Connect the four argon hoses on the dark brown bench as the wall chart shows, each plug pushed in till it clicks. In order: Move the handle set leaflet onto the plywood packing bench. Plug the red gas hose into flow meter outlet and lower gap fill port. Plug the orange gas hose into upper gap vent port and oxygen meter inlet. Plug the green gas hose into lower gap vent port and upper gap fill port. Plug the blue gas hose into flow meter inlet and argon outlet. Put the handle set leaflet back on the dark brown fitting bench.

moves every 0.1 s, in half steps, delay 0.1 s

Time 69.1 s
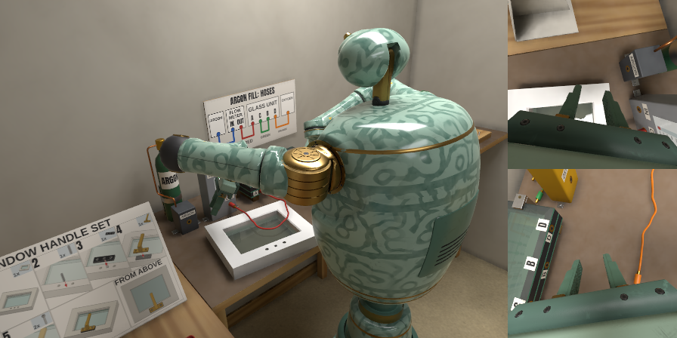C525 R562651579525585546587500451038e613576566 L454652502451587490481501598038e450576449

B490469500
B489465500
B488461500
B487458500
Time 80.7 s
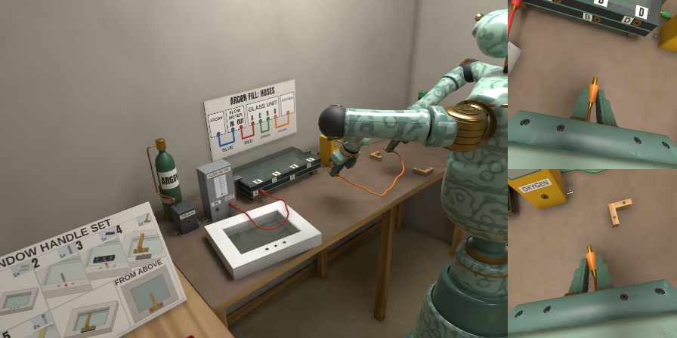C525 R636658615470586541581500558014e712578617 L565658564471587540581499559014e550577485

B527502500
B526502500
B524502501
B521502501
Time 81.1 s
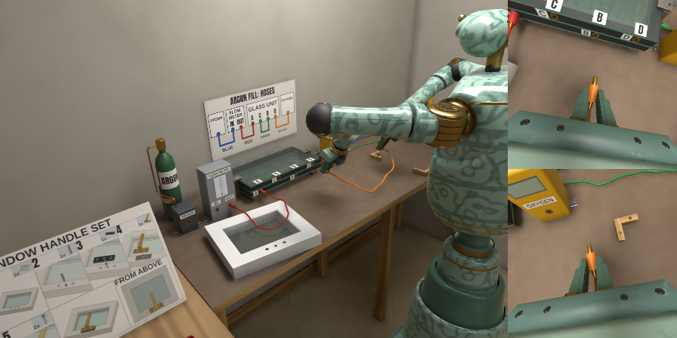C525 R628658624470586541581500558014e705578625 L558658572471587540581499559014e542577494

B518502500
B515502500
B512501500
B508501500
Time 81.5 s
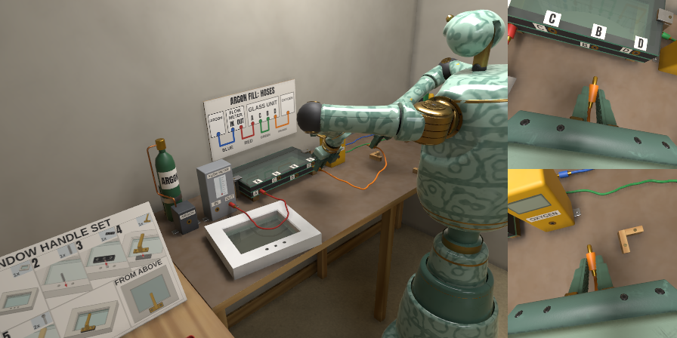C525 R623658629470586541581500559014e699578631 L552658578471587540581499559014e537577499

hold
hold
hold
hold
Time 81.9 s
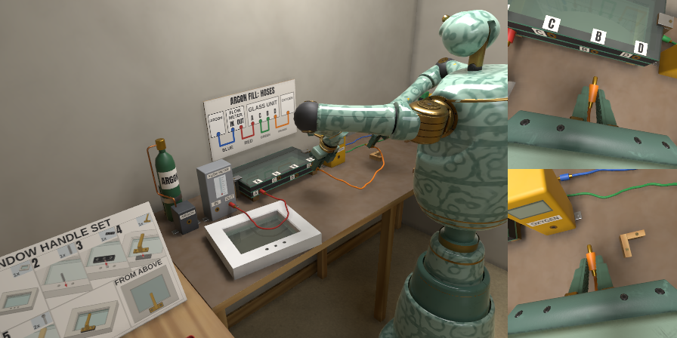C525 R622658631470586541581500559014e698578633 L551658579471587540581499559014e535577501

hold
R490502502 L513506528
R480502502 L528512556
R474504503 L535516573
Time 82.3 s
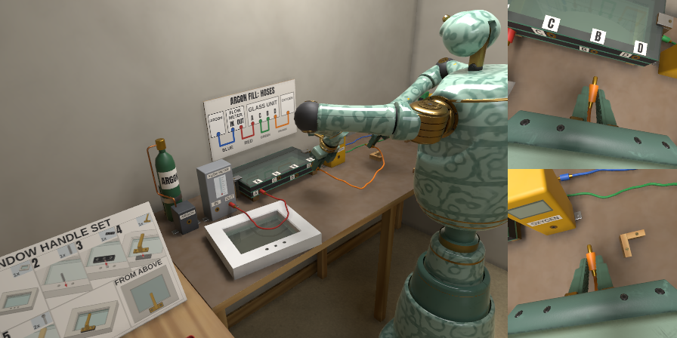C525 R621658631470586541581500559014e698579633 L552658581471587540581499559014e536577503

R474506503 L534516573
R476504500 L533516571
R476504500 L532516565500502500500
R476504502 L524518555
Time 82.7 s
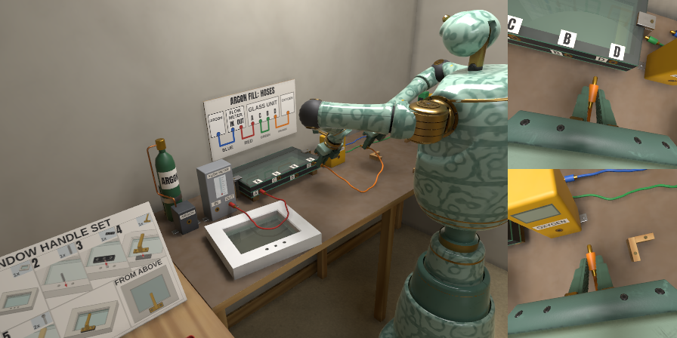C525 R616659632471587541581500558014e693580632 L559662596471587540580500559014e542580519

R474504503 L511524541
R474502503 L499526527
R476502500 L493526516
R486502499 L495516507
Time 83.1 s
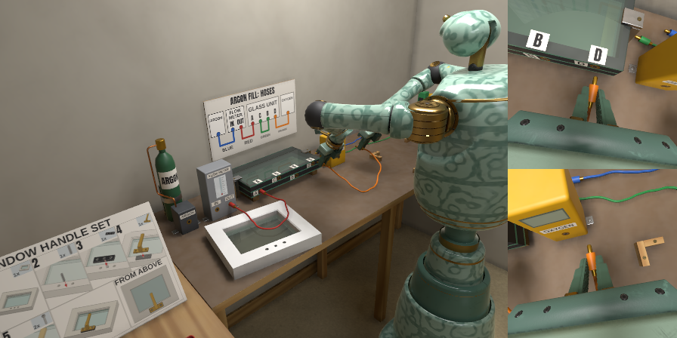C525 R610660632470586541581500559014e688581631 L561667605471587540581500559014e547585527

hold
hold
hold
hold
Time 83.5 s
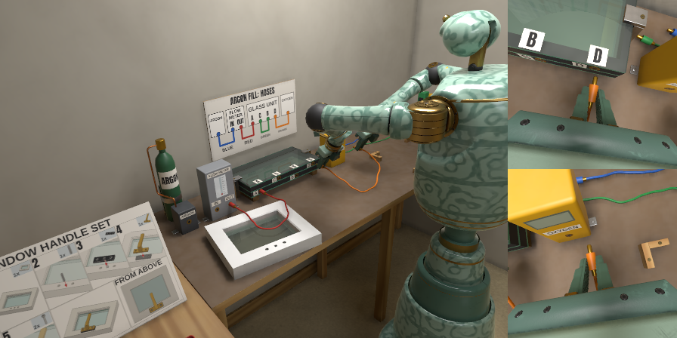C525 R608660632470586541581500559014e686582630 L561669606471587540581500559014e547586528

L494498501
L490498502500498502500
L491498504
L493498505
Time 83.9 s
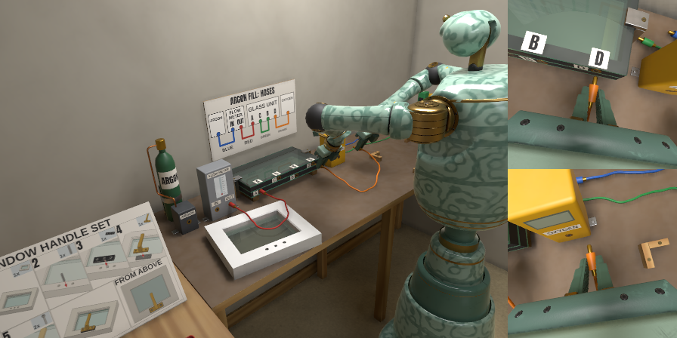C525 R608660632470586541581500559014e686582630 L560669607470587540581500559014e547586528

L493498507
L494498509
R500500500500500498500 L496498509
L496498509
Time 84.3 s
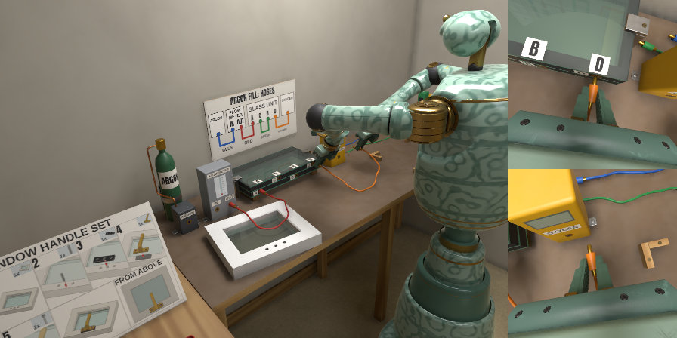C525 R608660632470587541581500559014e686582630 L558669609470587540580500559014e548587529

L496498509
L494498509
L492498512
L490498514
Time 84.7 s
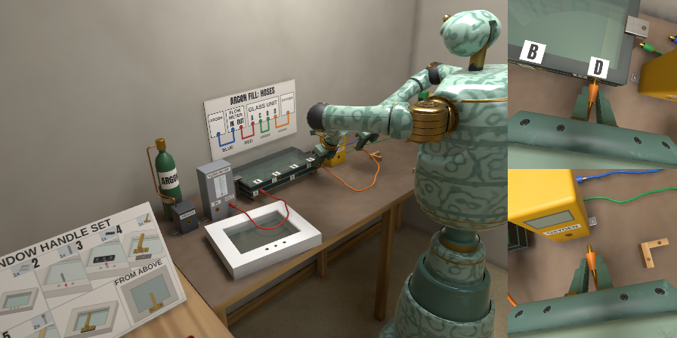C525 R608660632471587541581500559014e686582630 L557669610471587539580500559014e548587530

L488498514
L490498514
L500500500
L500500500502500502500
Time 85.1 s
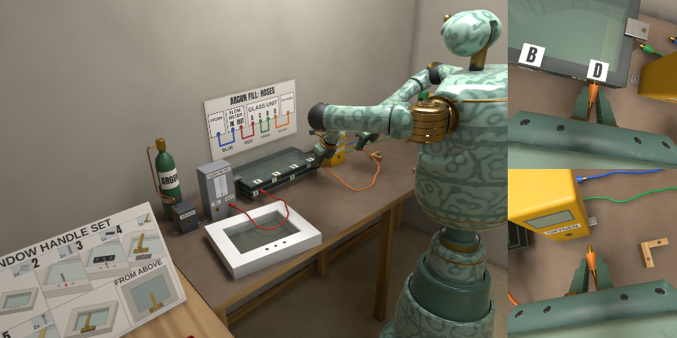C525 R608660632471587541581500559014e686582630 L557669610471588539580500559014e549587530

hold
hold
hold
hold
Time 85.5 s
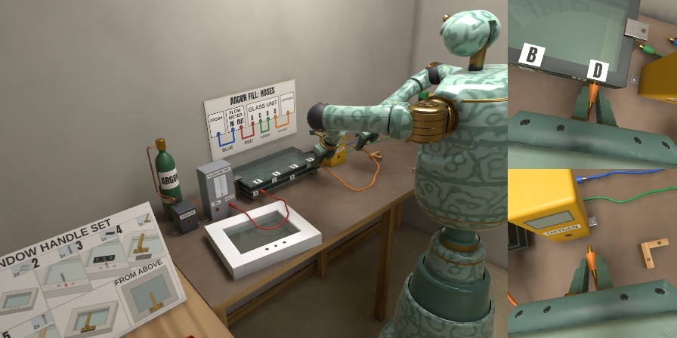C525 R608660632471587540581500559014e686582630 L557669610470587539580500560014e549587530

L495498507502502500500
L490498514
L487498519
L482498526
L481498528
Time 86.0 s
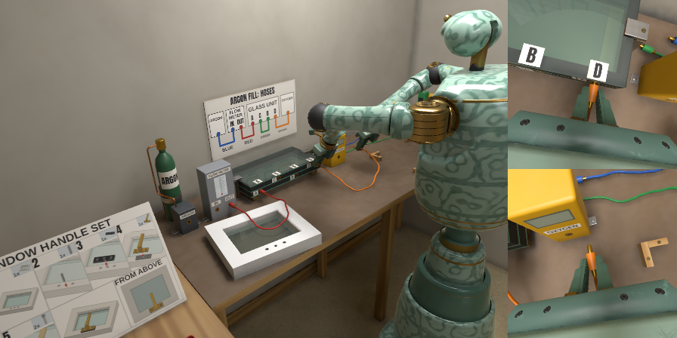C525 R608660632471587541581500559014e686582630 L557669611472588539581500559014e549587530

L479498530
hold
L482496524
hold
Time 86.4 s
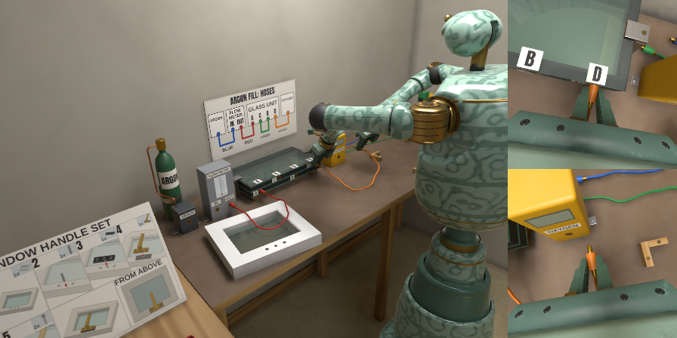C525 R609660632471587541581500559014e686582630 L556669612472588538581500559014e550587531

hold
L490496514
L499496504507500505500
L500496502
L500496502502500502516
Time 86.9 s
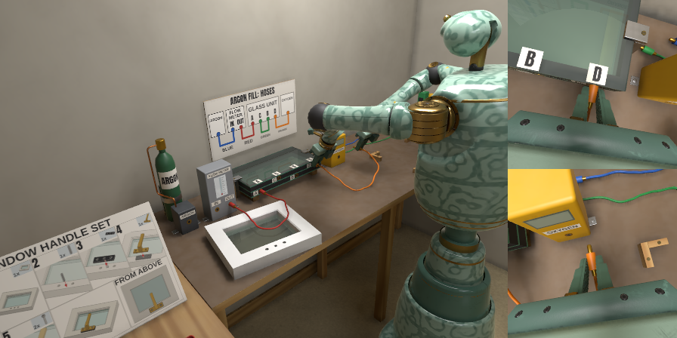C525 R608660632471587541581500559014e686582630 L556669612471588539581500559014e549587531

L499496504502500502500
L500498502
hold
L501496496
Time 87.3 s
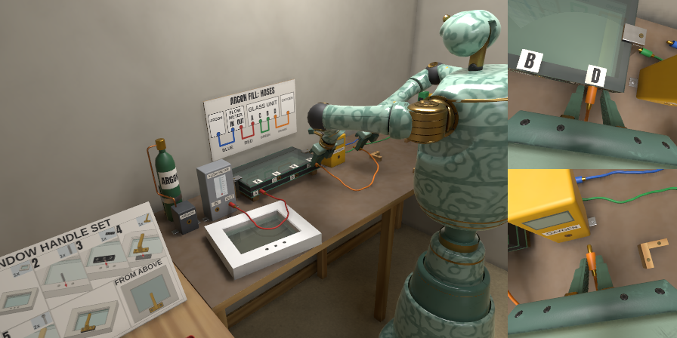C525 R608660633471587540581500559014e686582630 L556669612470587540581500559030e549587531

L503478493
L506460491
L510450488
R496502499 L509450482
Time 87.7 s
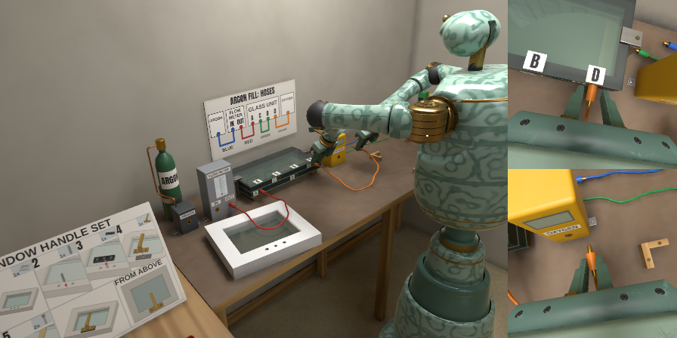C525 R608661632471587540581500559014e686582630 L556665611470587540581500559030e548584529

R468516494 L500454457
R439532487 L489458429
R430540486 L482462412
R442540492 L484462409
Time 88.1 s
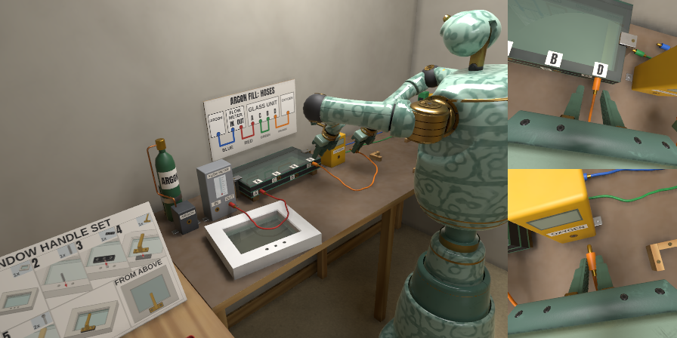C525 R602664632471587540581500559014e680585628 L556655603470587540581500559030e543577522

R464538502 L486462411
R481534509 L489464417
R494522509 L492478447
L496492478
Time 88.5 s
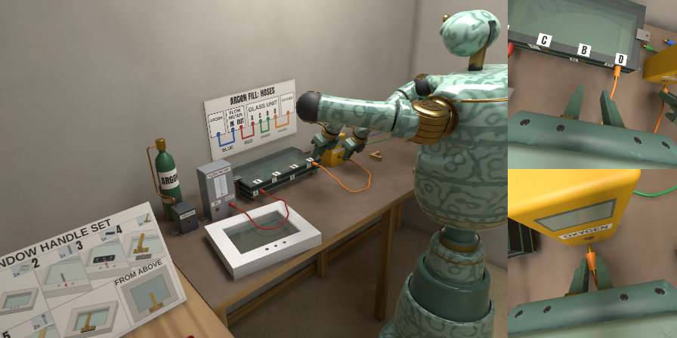C525 R593672632471587540581500559014e672592623 L553647585470586541581500559030e537570505

hold
hold
hold
R500496500
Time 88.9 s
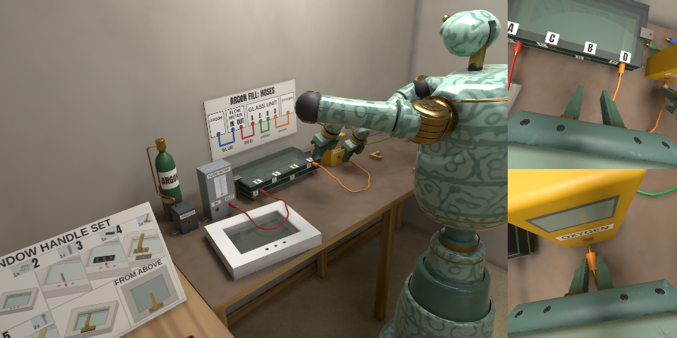C525 R593673632471587540581500559014e672593623 L553647582470587540581500559030e537570502

R501494506
R500494510
R497498509
R493498507
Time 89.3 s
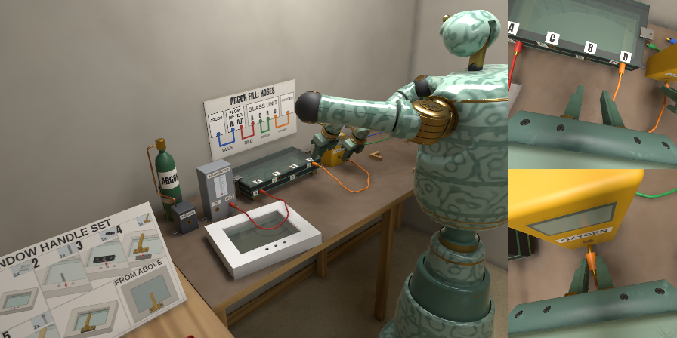C525 R593673633471587540581500559014e672592623 L553646582470587540581500559030e537570502

R493498507
R495498507500500502500
R495500507
R496500509
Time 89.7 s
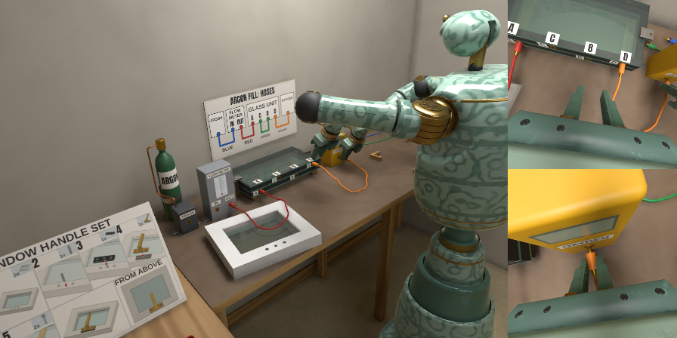C525 R591673635471587540581500559014e671593623 L553647582470587540581500559030e537570502

R494500511
R492500514
R490500514
R490500514
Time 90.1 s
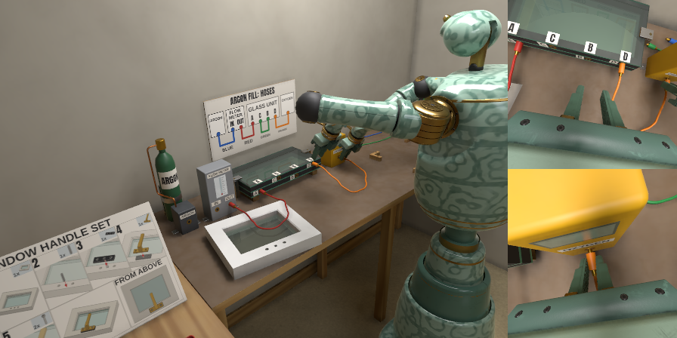C525 R591673636471587540581500559014e671593623 L553646582470587540581500559030e537570502

R500500500
hold
hold
hold
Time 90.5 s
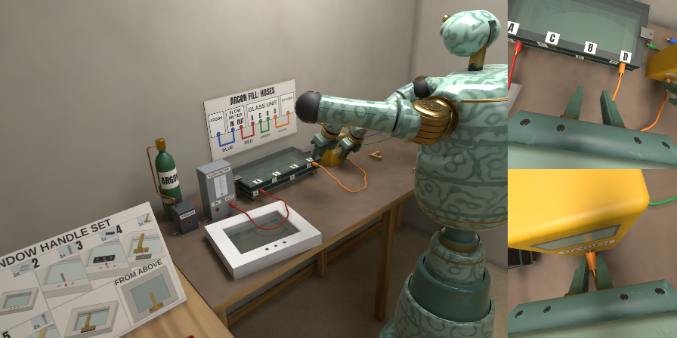C525 R590673636470586541581500558014e671593623 L553647582471587540581500559030e537570502

hold
hold
R495500507
R490500514
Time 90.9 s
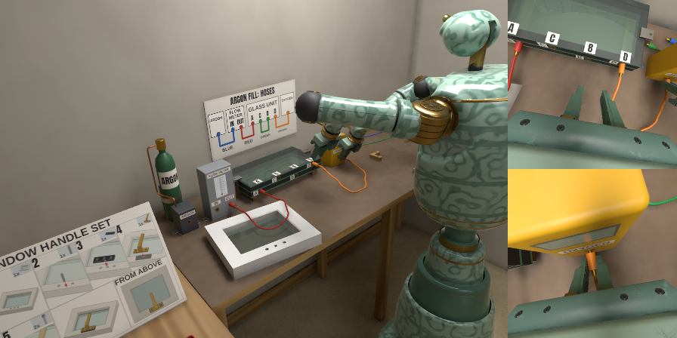C525 R590673636470586541581500558014e671593623 L553646582470587540581500559030e537570502

R487500521
R482498526
R481500528
R481498528
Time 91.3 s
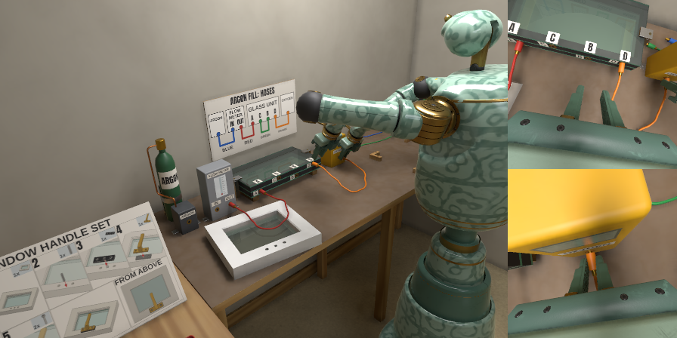C525 R590672637472588539581500558014e670593622 L553646582470587540581500559030e537570502

R482498526
hold
hold
R491498516
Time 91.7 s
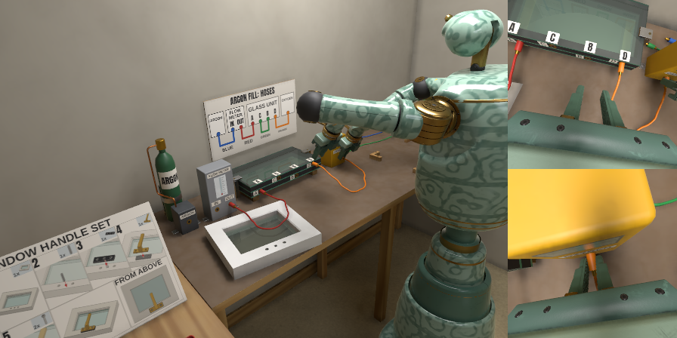C525 R590673637472588538581500559014e669594621 L553646581470587540581500559030e537570502

R497498507
R499498504
R497498505502500502516
R497498505502500502500
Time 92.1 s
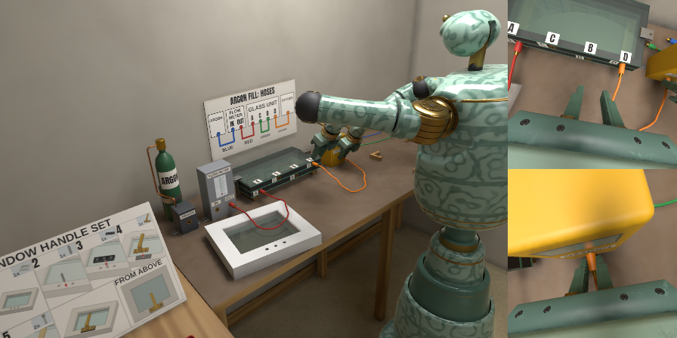C525 R590673637471587540581500559014e670593622 L553647582470587540581500559030e536570502

hold
hold
R502492498 L502500498500498500508
R508458490 L501500492500486500500
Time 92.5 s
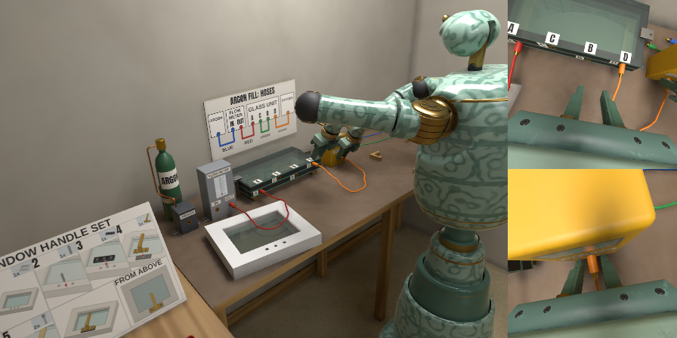C525 R589673638471587540581500559030e670593622 L553647582470587540581500559030e536570502

R515424483500502500508 L499502486500474500500
R532424486500510500500 L499502482500466500500
R550446493500522500500 L498502480500464500500
R563468499500532500500 L498502480500466500500
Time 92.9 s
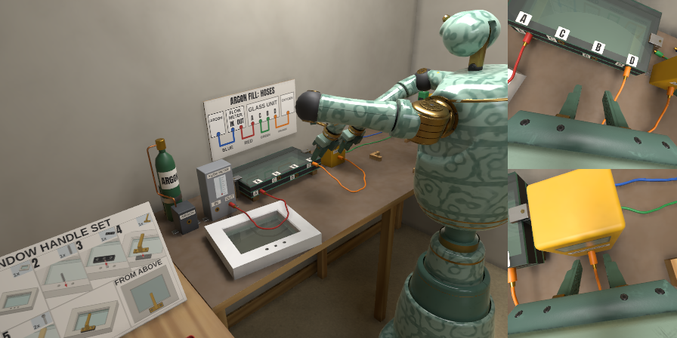C525 R593661636471587541583500556038e673584625 L552647580465587535570500571038e537570504

R569480502502538500500 L499502482500466500500
R574486503502542500500 L499504482500466500500
R576486503502542500500 L499504482500464500500
R576486503500542498500 L500502480500464500500
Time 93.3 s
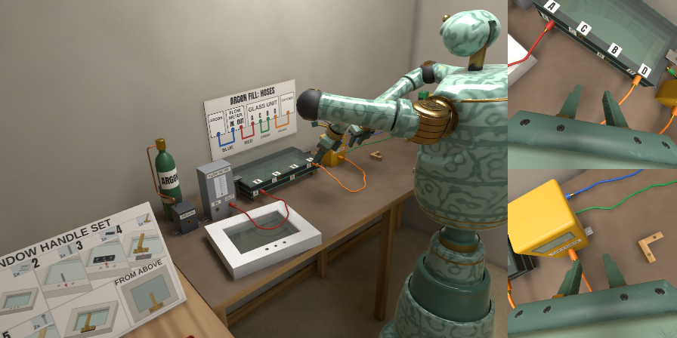C525 R606656636482586548594500534038e679579627 L552648576457587525550500586038e538570508

R576486503500542498500 L500502480500466500500
R576486503502542498500 L500504480500466500500
R576486503502542500500 L500504480500466500500
R575486501502542500500 L500502480500466500500
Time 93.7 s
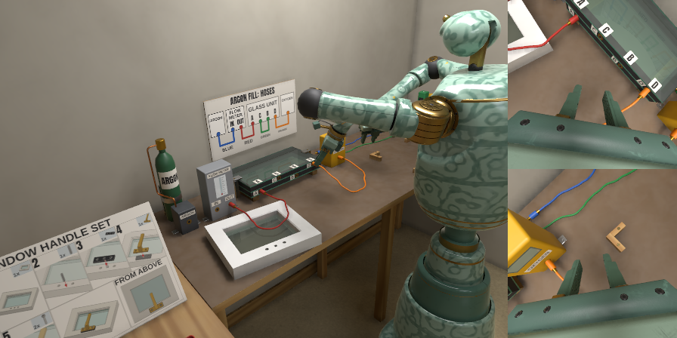C525 R622654636497586551600500505038e685575629 L552648572452587514527500596038e539570511

R577488500502542498500e532494508 L500502480500466500500
R575486501502542498500 L500502480500466500500
R575486501502540500500 L501502482500466500500
R575486499502540500500 L503502481500466498500
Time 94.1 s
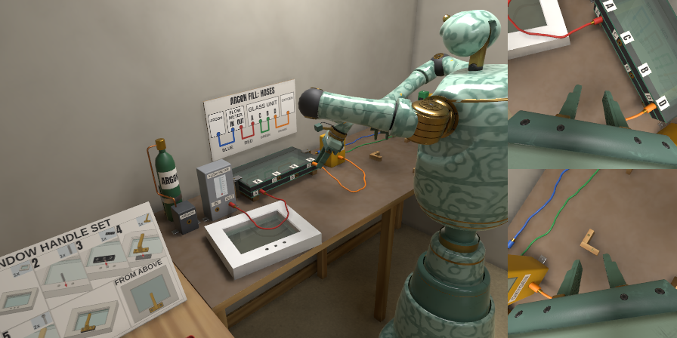C525 R637651637513585551597500476038e692573631 L552649568450587501502500600038e540571514

R571488497500538500500 L503504481500468498500
R544492498500526498500 L502502487500478500500
hold
R502500500
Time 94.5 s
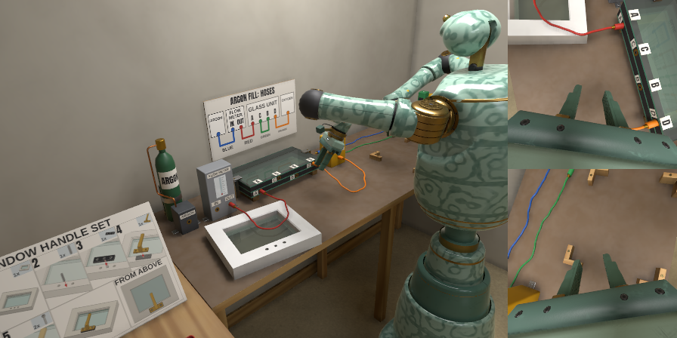C525 R651649636524585546588501453038e699571632 L552650564451587491481500598038e541572516

hold
hold
hold
B500497500
B502489500
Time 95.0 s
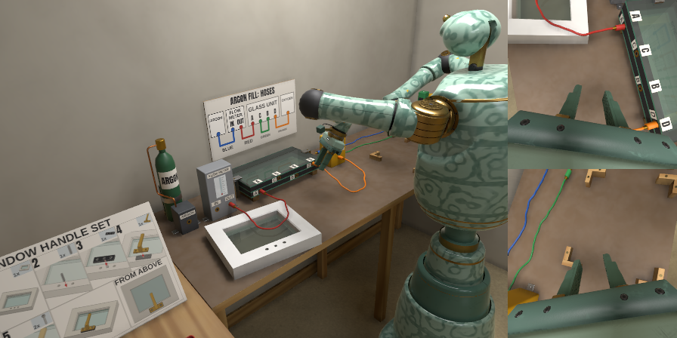C525 R651649636525585546588500452038e698571632 L552650564451587490480500598038e541572516

B505478500
B509466500
B511455499
B513446499
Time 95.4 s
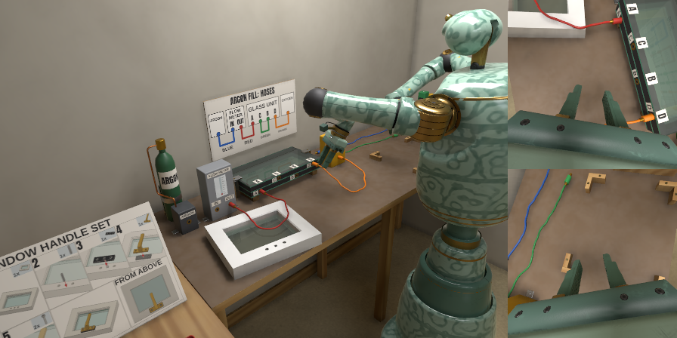C525 R656649642525585546588500452038e704571638 L557650570451587491480500598038e546572522

B514441500
B515436500
B516434500
B516434499
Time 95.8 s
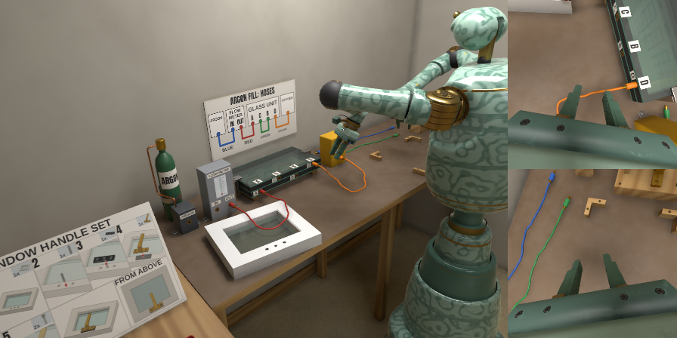C525 R672649661525585546588500452038e720571657 L574650590451587490481500598038e562572541

B515438499
R500498498 B514443499
B512450500
B510459500
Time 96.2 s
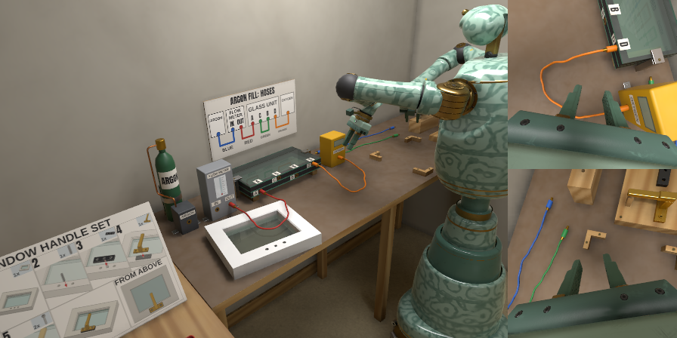C525 R690649682525585546588500452038e738571678 L591650611451587490481500598038e580572562

B507470500
B504482500
hold
hold
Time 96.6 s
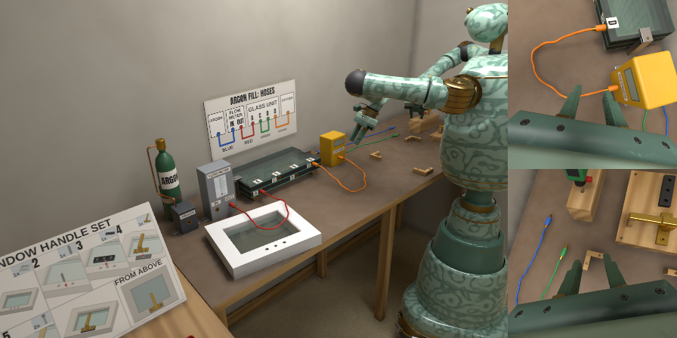C525 R700649693525585546588500452038e747571688 L601650622451587490481500598038e589572573

hold
hold
hold
R489510520500514500500
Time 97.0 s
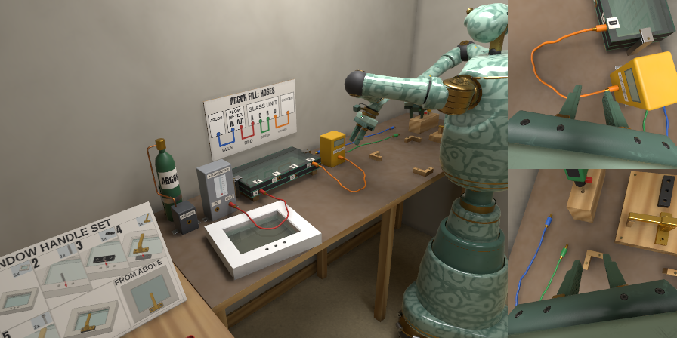C525 R699649693525585546588500452038e747571688 L600650621451587491481500598038e589572572

R475520541500530500500
R467526553498536502500
R467526553498536502500
R468524550500536502500
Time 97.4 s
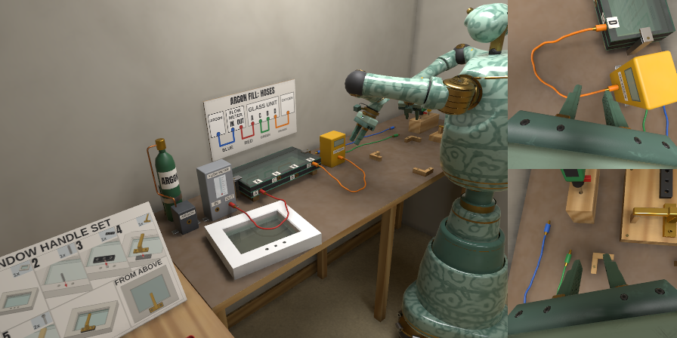C525 R695652700532585541578500438038e742575688 L600650621451587491481500598038e589572572

R468524548500536502500
R468532548500534502500
R470542548500534502500
R473554543500532502500
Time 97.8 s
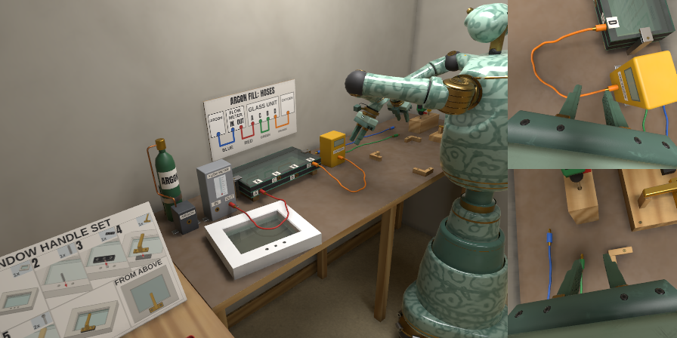C525 R688658710541586530560500420038e732582685 L600650621451587491481500598038e589572572

R476556537500528502500
R486538523500518502500
hold
hold
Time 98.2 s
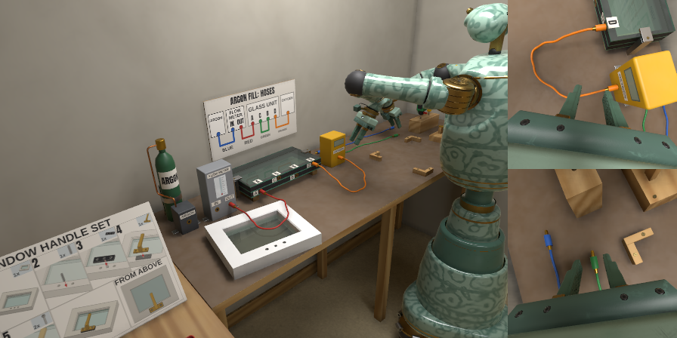C525 R683668718546587521542499409038e720594679 L600650621451587490481500598038e589572573

R500500500
R500500500
R500504498
R500522498
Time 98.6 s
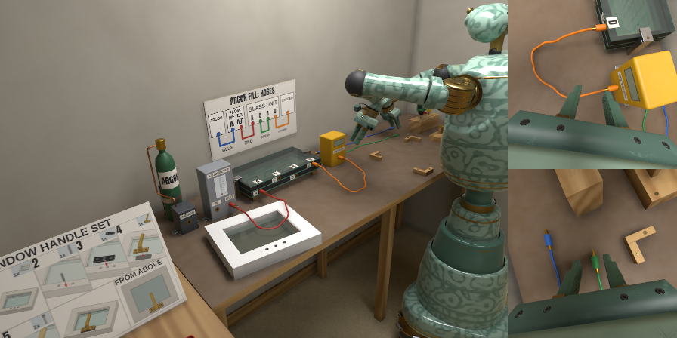C525 R683669718545587521542500409038e720594679 L600650621451587490481500598038e589572572

R502542498502498500500
R502552498
R502548498
R500538498
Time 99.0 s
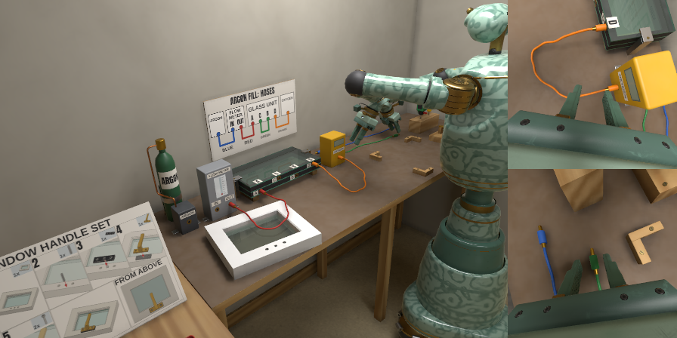C525 R683674718545586522543500410038e718599677 L600650621451587490481500598038e589572572

R500526498
R500514500
hold
hold
